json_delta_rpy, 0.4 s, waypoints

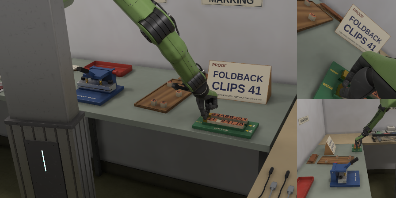R 191 -529 51, 1 -6 -100, 96 -29 3, 0, tips 15 36 124, 17 54 124, 6 43 73, -10 40 65. Base. Camera -1328 -757 813, 87 27 -41, 26 -96 -6

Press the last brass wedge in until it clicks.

{"arm": {"position": {"x": -4.9, "y": 0.6, "z": -4.3}, "rotation": {"roll": -0.5, "pitch": 0.3, "yaw": -0.3}, "thumb": {"thumb_x": 2.0, "thumb_y": 18.6, "thumb_z": -7.0}, "index": {"index_x": 2.2, "index_y": -13.4, "index_z": -5.6}, "middle": {"middle_x": 0.0, "middle_y": 0.1, "middle_z": -5.0}, "ring": {"ring_x": 0.0, "ring_y": 0.0, "ring_z": -4.1}}}
